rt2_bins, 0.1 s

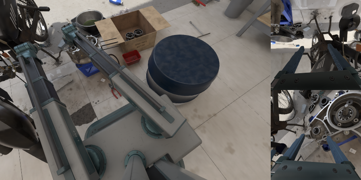R 851 29 360, 60 15 -79, -48 -71 -51, 75. L 877 248 407, 81 7 -59, -9 100 0, 80. Camera 15 -31 989, 38 -22 -90, -51 -86 0

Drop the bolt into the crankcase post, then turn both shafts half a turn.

0 119 126 136 132 118 124 1 128 128 128 128 128 128 0
